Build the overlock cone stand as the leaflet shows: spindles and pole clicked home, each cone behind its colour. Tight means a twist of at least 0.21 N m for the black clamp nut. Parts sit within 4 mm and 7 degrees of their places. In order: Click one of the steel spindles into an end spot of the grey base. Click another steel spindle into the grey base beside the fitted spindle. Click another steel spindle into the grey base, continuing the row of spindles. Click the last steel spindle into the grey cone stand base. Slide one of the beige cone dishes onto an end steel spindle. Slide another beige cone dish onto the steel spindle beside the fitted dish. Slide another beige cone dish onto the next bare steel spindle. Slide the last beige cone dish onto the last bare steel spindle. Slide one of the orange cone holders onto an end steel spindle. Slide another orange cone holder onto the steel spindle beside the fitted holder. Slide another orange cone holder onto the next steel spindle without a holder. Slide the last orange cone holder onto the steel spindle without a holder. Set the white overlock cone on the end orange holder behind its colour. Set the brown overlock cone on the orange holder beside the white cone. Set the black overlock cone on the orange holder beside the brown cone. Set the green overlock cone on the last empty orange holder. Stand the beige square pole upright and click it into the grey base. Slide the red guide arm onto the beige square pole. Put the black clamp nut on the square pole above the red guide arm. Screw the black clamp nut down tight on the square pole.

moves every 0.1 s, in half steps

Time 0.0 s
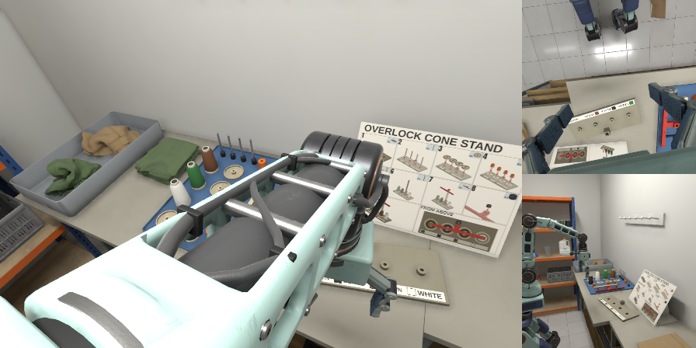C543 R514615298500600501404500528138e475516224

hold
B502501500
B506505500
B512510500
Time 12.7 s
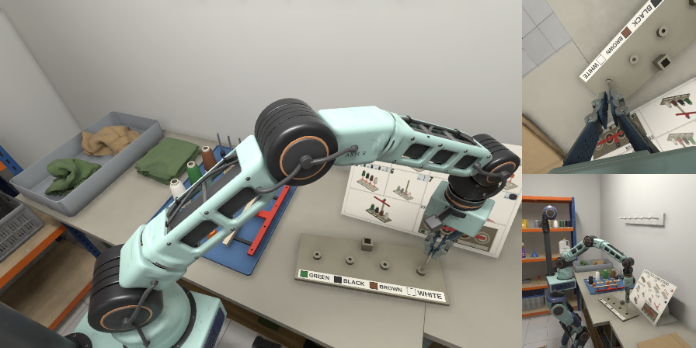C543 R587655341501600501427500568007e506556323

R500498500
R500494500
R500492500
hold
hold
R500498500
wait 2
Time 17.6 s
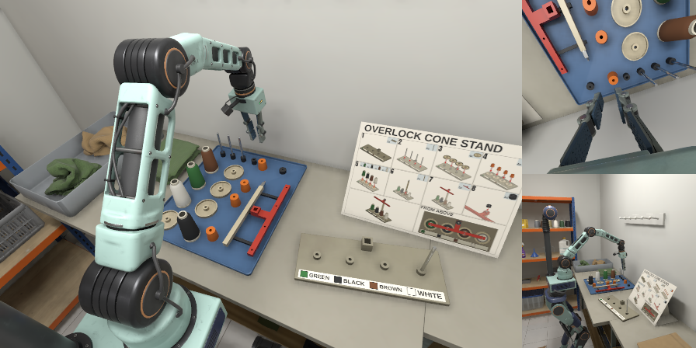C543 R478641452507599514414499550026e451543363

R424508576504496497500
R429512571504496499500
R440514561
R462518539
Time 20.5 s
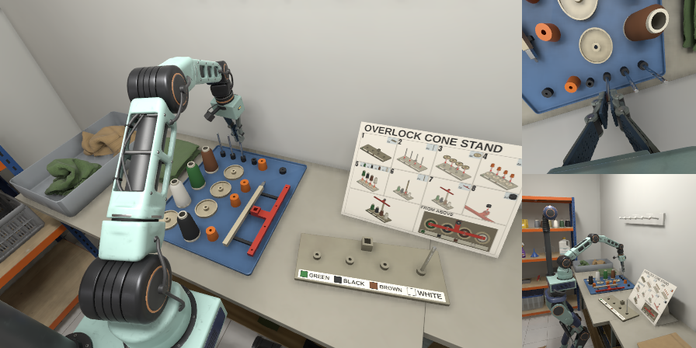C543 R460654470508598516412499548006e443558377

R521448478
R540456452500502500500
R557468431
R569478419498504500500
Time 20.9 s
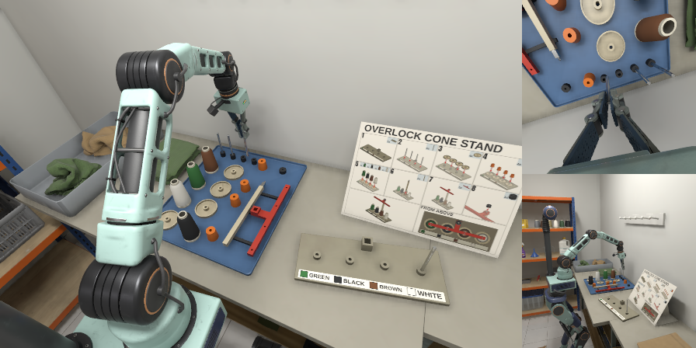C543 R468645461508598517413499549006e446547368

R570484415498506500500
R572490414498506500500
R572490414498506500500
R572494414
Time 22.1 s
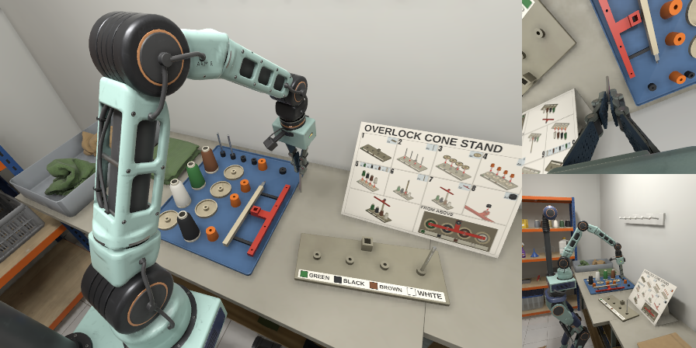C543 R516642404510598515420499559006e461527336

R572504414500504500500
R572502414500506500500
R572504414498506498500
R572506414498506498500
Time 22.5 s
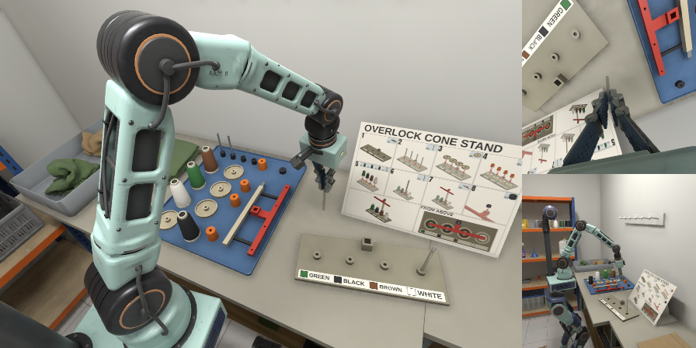C543 R531643385511598514422499562006e466527330

R572508414500506500500
R573506416500506500500
R571508417500506498500
R572512414498506498500
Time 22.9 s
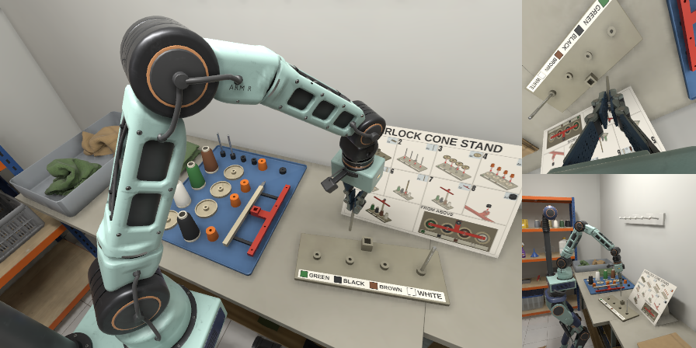C543 R547645366511598514424499566006e473528325

R571512417
R567516421500504500500
R559518431
R540520452
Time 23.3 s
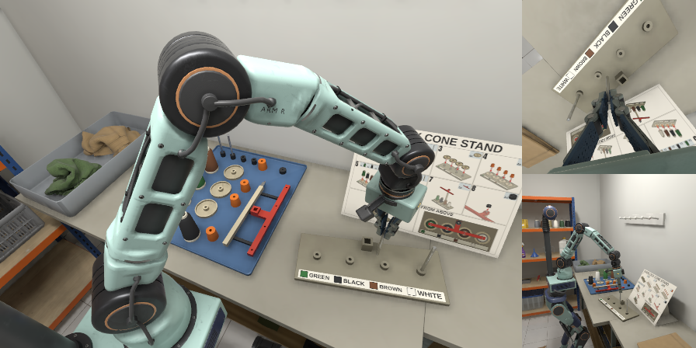C543 R562648349511598513426499568006e482532320

R520520476
R507512493
hold
hold
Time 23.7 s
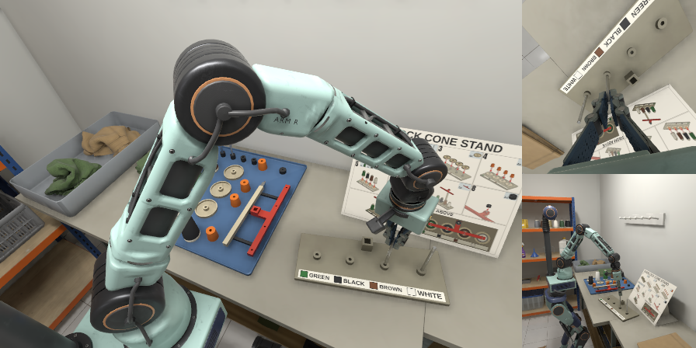C543 R564651345512598513426500568006e485534319

hold
R500508500
R500516500
R500524500
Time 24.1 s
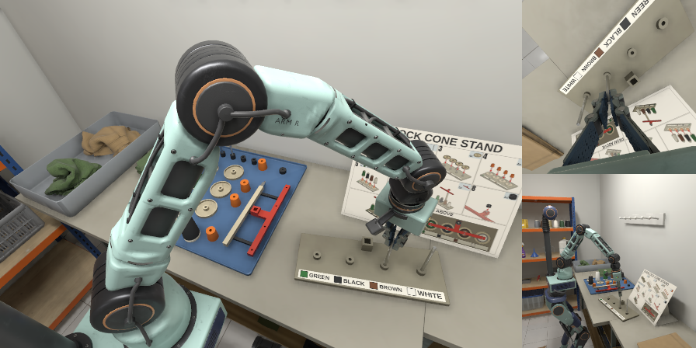C543 R564652345512598513426500568006e486534320

R500526500
R500524500
R498518500
R498516500
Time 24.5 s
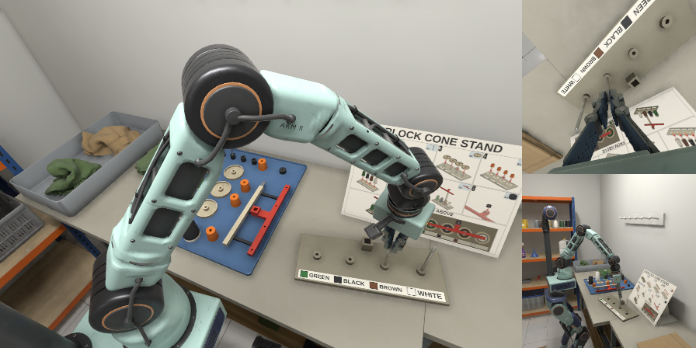C543 R565655346512598513427500568007e487535320

R498512500
R498504500
R498496500
R498494500
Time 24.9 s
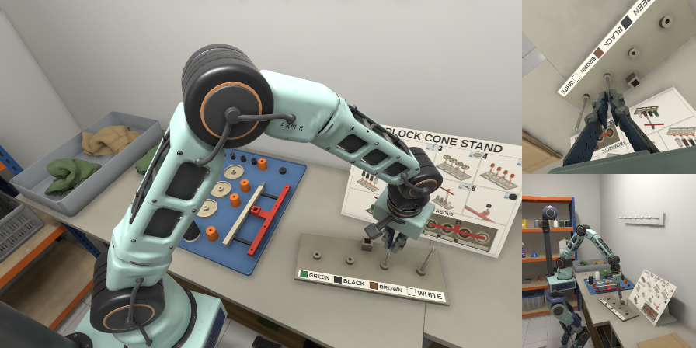C543 R565655346512598513427500568007e487535320

hold
hold
R498498500
hold
R498498500500500500500
hold
R500500500
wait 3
R500500500500500500515
hold
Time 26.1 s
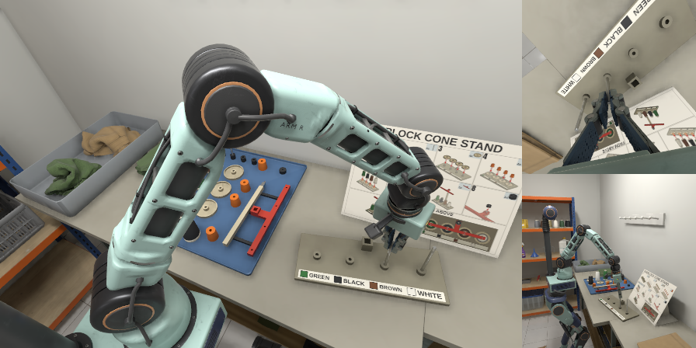C543 R565655346512598513427500568007e487535320

hold
hold
R500496500
R500480500
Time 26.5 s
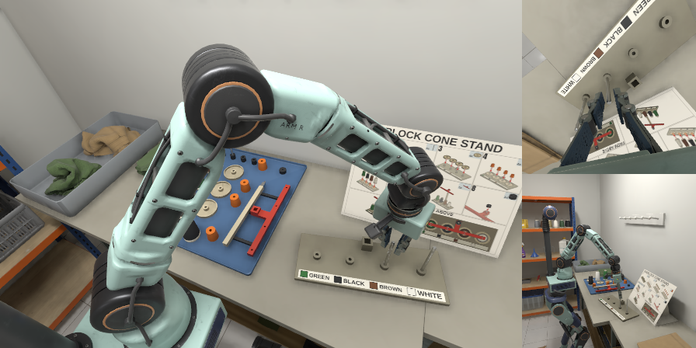C543 R565655346512598513427500568022e487535320

R498464500
R491456508
R483460519
R463468543
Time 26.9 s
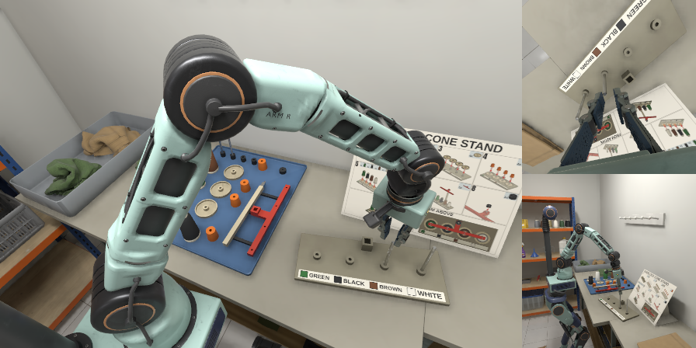C543 R563647348512598513426500568022e482532319

R442480563500498500504
R430486577500494500500
R427488582500494502500
R427492582500494502500
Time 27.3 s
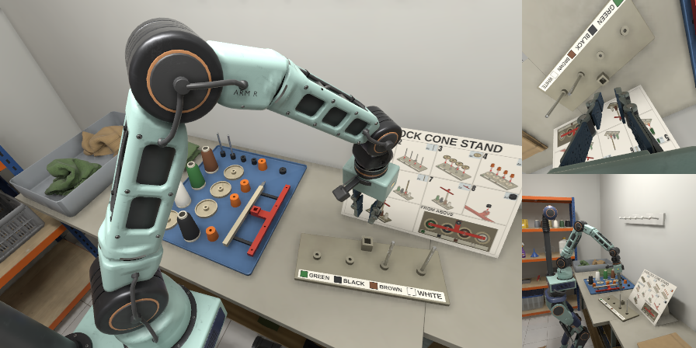C543 R548643363512598514425500566026e473528323

R425494584500494500500
R423494584500494500500
R425494584500492500500
R427496582500492502500
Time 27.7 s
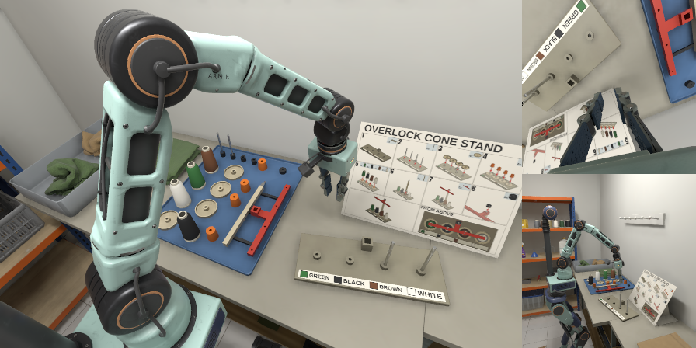C543 R532642382511598514421500562026e465526328

R425496582500494502500
R423496584500494500500
R425496584500494500500
R425498584502494502500
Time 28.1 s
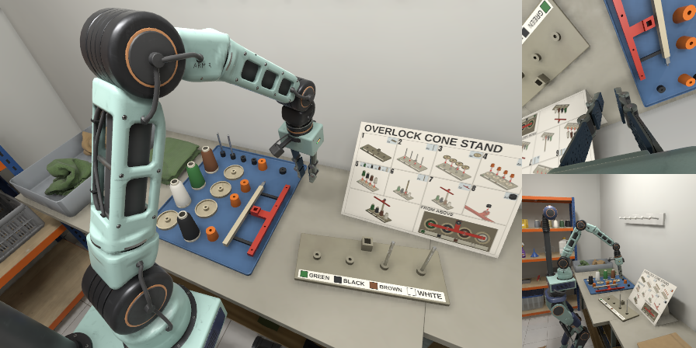C543 R515641401510598514419500558026e459526334

R427498584502492502500
R425500582500492500500
R425498584500494500500
R423500584502494500500
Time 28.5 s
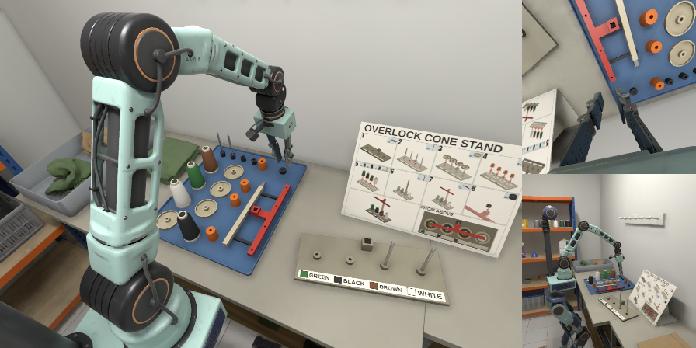C543 R499640419509599515416500554026e455529342

R425500584502494500500
R425500584502494500500
R425502584500492500500
R423502584500492502500
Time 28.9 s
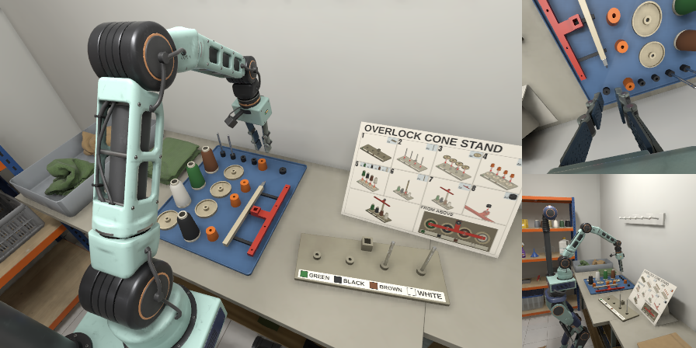C543 R483640437509598515413500549026e451534352

R423502584502494502500
R425502584502494500500
R425504584502494500500
R425508584502494500500
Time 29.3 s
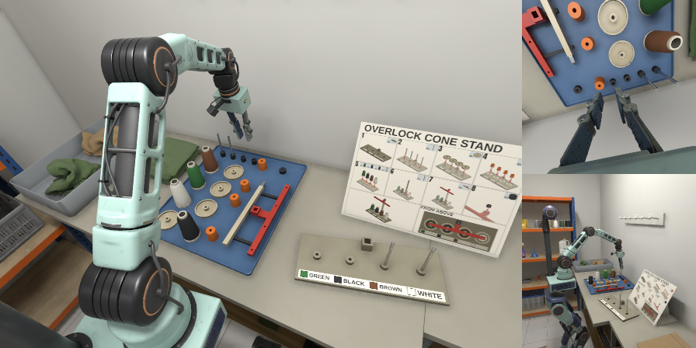C543 R466641456508598516411500545026e446543364

R427508584502494500500
R431512579502494500500
R439516568
R461518543
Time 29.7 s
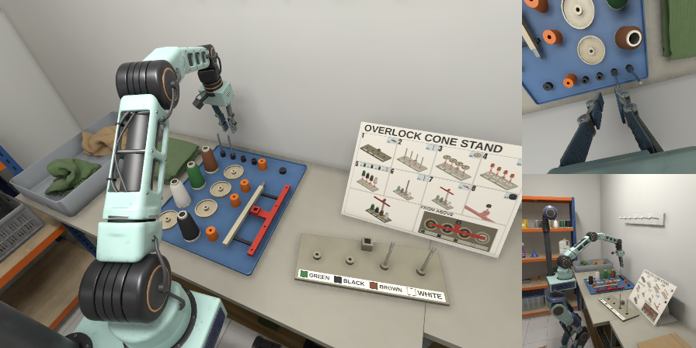C543 R451644473507598516409500542026e440557376

R481516522
R495510509
hold
hold
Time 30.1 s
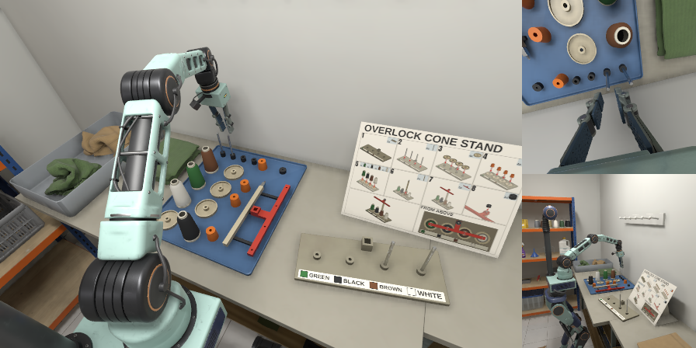C543 R449646476507598516409500542026e439560378

R500498500
hold
hold
R500506500
R500516500
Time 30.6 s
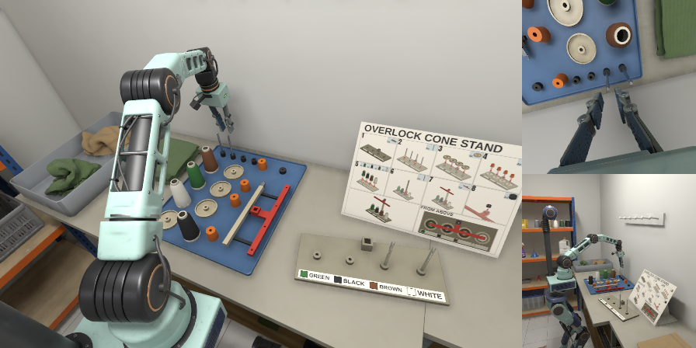C543 R449646476507598517409499542026e439560378

R500534500
R500550500
R500550498
R500536498
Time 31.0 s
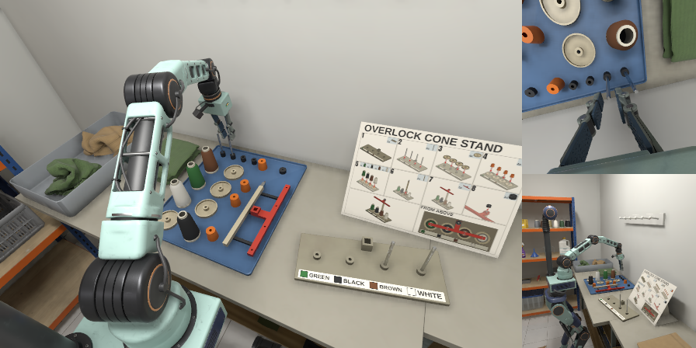C543 R449656476507598516409500542026e439563380

R500518500
hold
hold
R500498500500500500474
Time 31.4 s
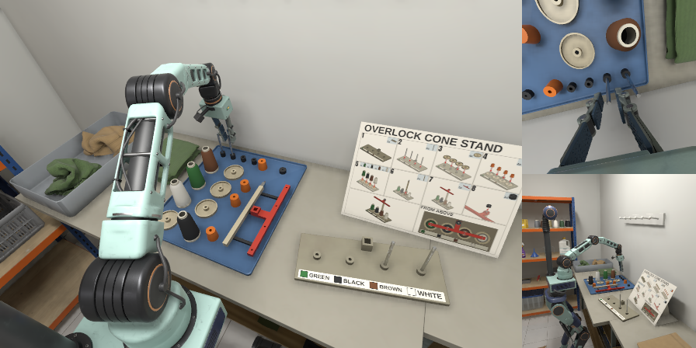C543 R449658476507598517409500542026e439564380

hold
hold
hold
hold
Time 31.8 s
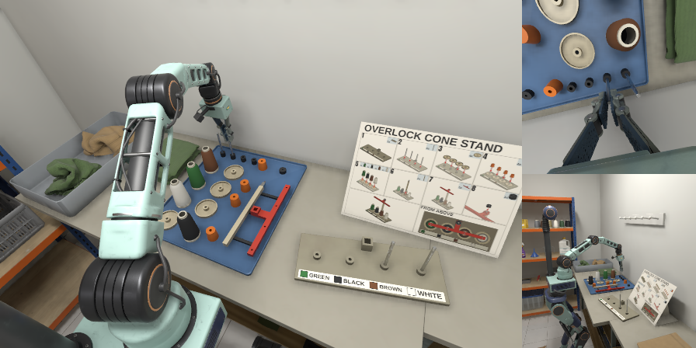C543 R449658476507598517409500542007e439564380

hold
hold
hold
R500486500
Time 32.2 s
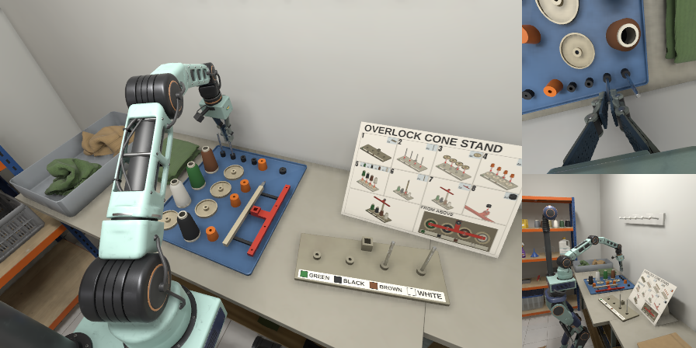C543 R449658476507598517409500542006e439564380

R502470498
R507454491
R515446481
R535452455498502500500
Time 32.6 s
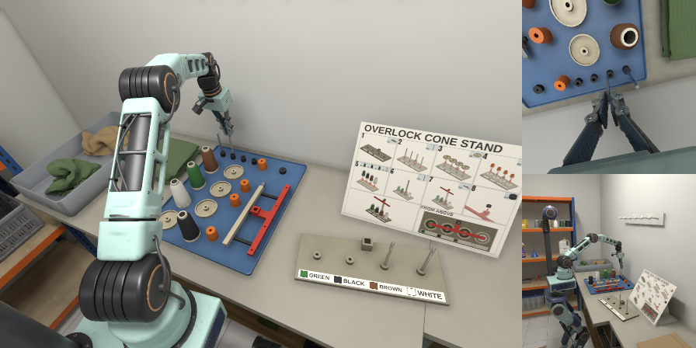C543 R451648473507598517409499542006e439558377

R553466432498504500500
R563478418500504500500
R564484414500506500500
R564488412498508500500
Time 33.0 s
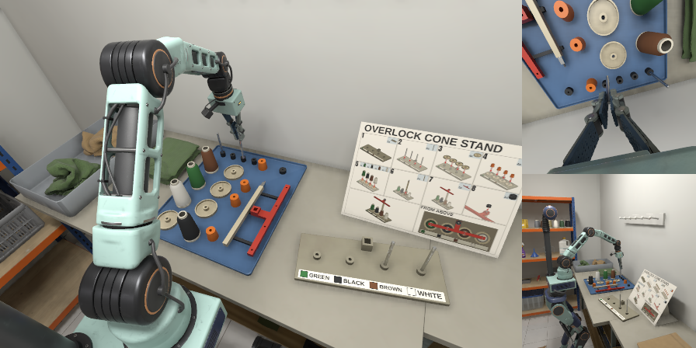C543 R464643455508598517411499546006e444543364

R564490414498508500500
R566494413498506500500
R566496413498506500500
R564496414498508500500
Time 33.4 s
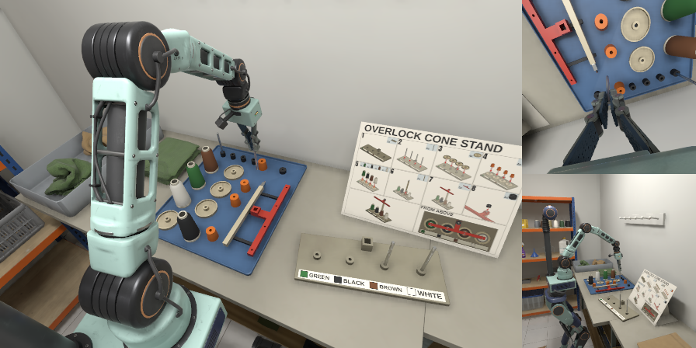C543 R479642435508598517414499550006e448533352

R564496414498508500500
R566498413498506498500
R566500413498506498500
R564502414498506500500
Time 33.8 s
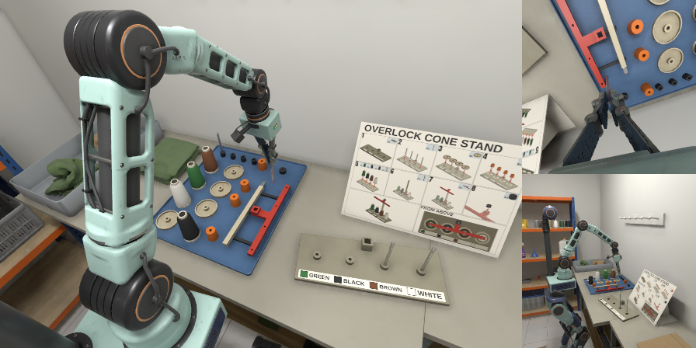C543 R493642416510598516416500555006e452527341

R564502414498508500500
R566502413500508500500
R566502415500506500500
R566504413498506500500
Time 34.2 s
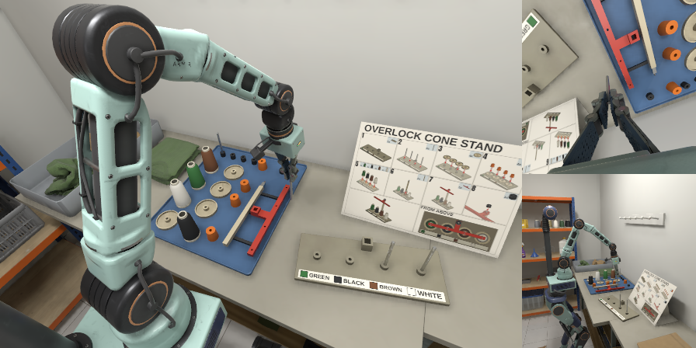C543 R508642397510598515419499559006e455524331

R564504414498508500500
R564504416500508498500
R566506413500506498500
R566508413500506500500
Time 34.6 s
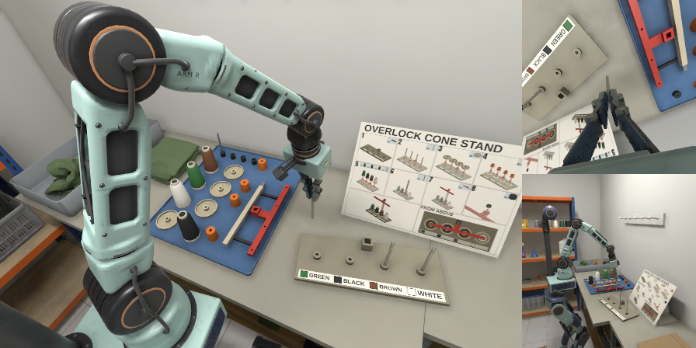C543 R522644378511598515422499563006e458522325

R566510413498508500500
R564510416498508500500
R563512416500506498500
R559516421500506498500
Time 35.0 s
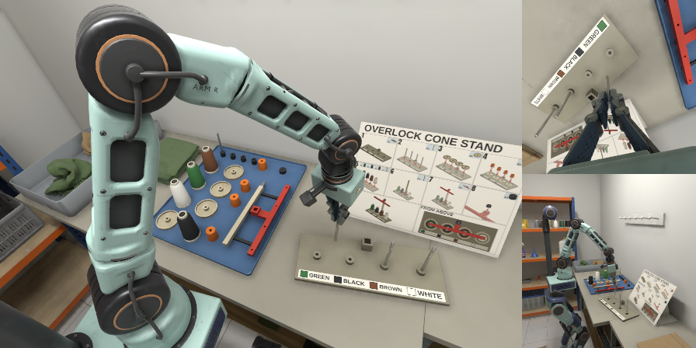C543 R536646359512598514426500567006e464523321

R553518430
R537520455
R518520477
R505512493
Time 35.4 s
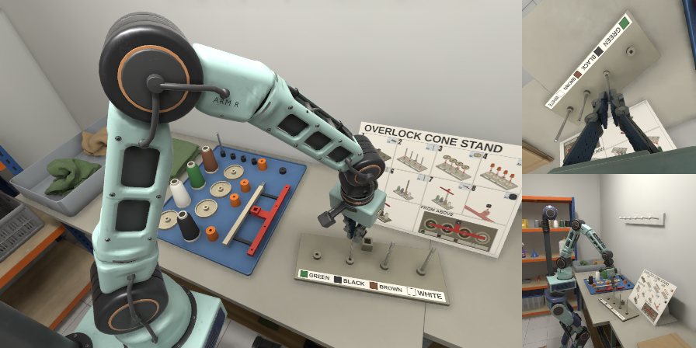C543 R543651350512598514426500568006e470525319

R500504498
hold
hold
R500508502
R500516502
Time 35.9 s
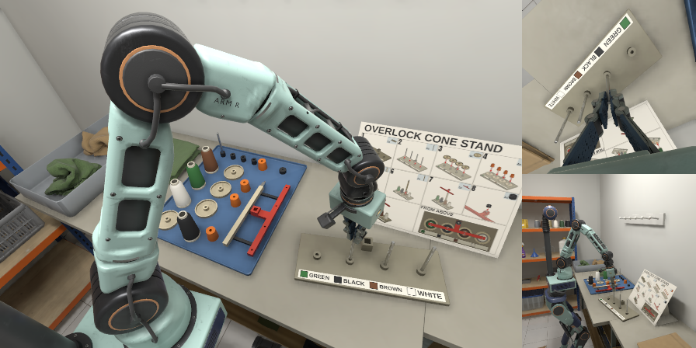C543 R542651350513598514426500568006e470526320

R500524500
R500526500
R498524500
R498518500
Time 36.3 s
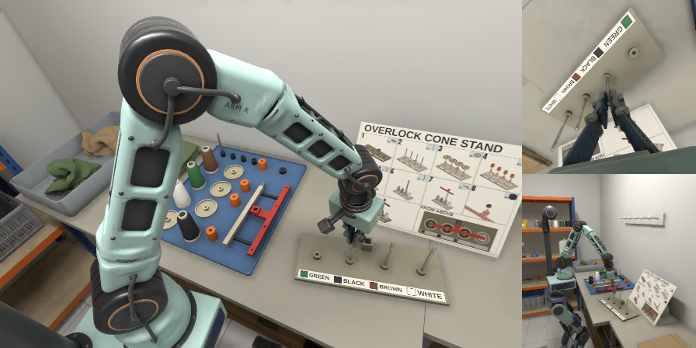C543 R543655351513598514427500568006e473527321

R498516500
R498512500
R498504500
R498496500
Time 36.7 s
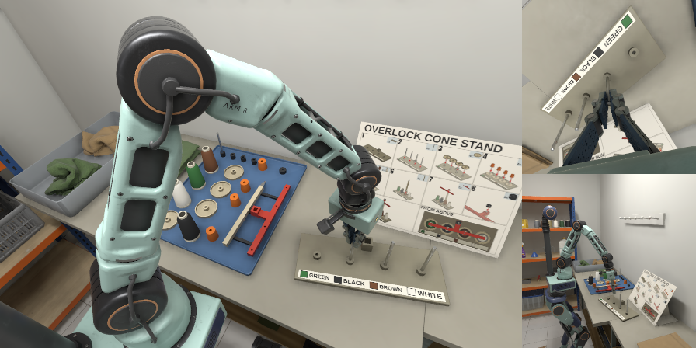C543 R543656351513598514427500568006e473527321

R498494500
hold
hold
R500498500
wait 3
R498500500500500500515
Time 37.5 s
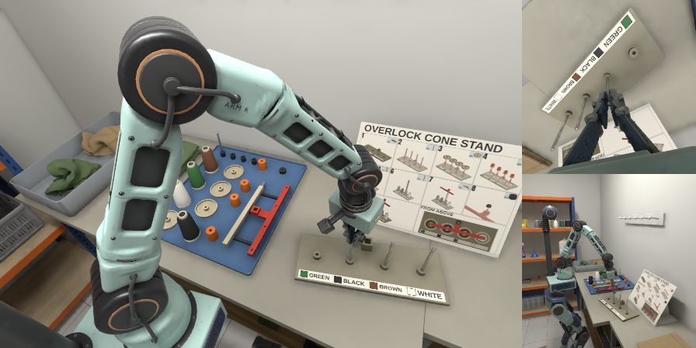C543 R543656351513598514427500568006e473527321

hold
hold
hold
hold
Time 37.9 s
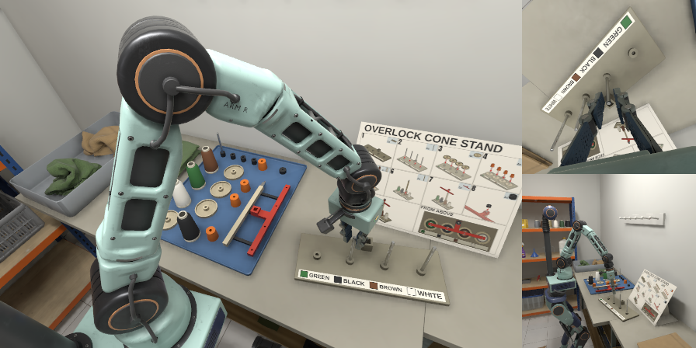C543 R542655351513598514427500568022e473527321

hold
R500492500
R500478500
R498464502
R495458507
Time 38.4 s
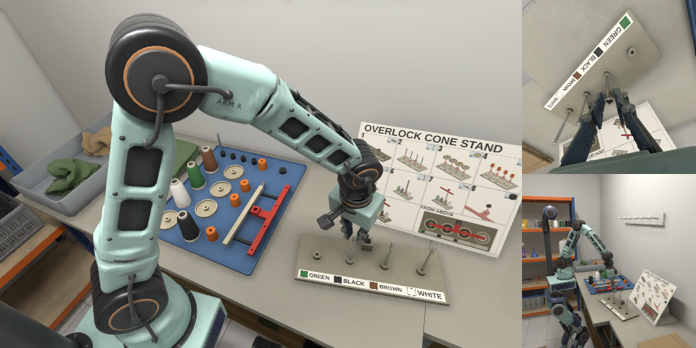C543 R542651351513598514427500568022e470525320

R483460521
R463472545500498502500
R447482566500494500504
R436486578500490500500
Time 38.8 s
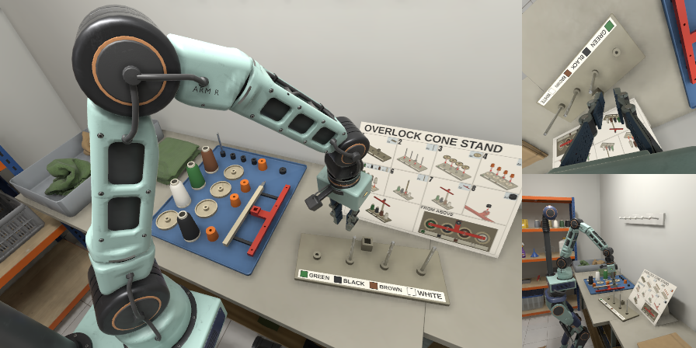C543 R535644360512598514425500566025e463523320

R433488583500488500500
R432492585500486502500
R432494585500486502500
R432494585500488500500
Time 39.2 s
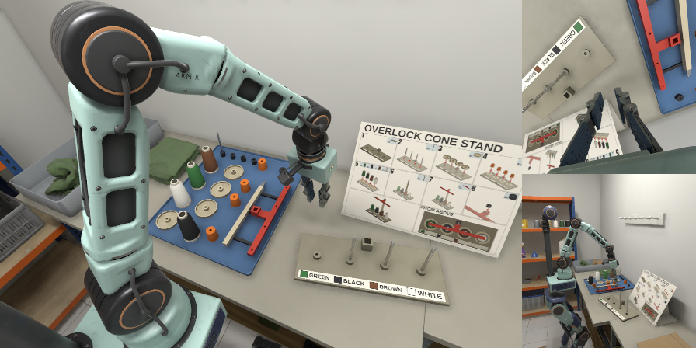C543 R520642378511598515419500559026e458522323

R432494585500488500500
R430494585500486500500
R431496583500486502500
R432496585502486502500
